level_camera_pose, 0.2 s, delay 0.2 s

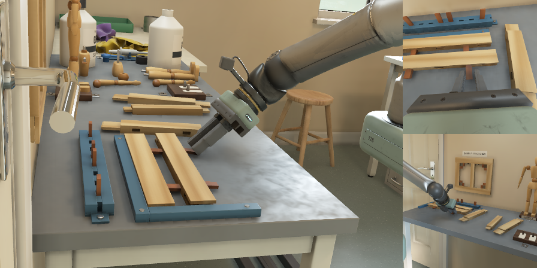R 22 322 889, -70 69 -20, -28 0 96, 22. Camera 1121, 3 32 95, 100 -9 0
R505581472430569480472500596022

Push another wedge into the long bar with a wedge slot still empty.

R506581472431569480472500596000
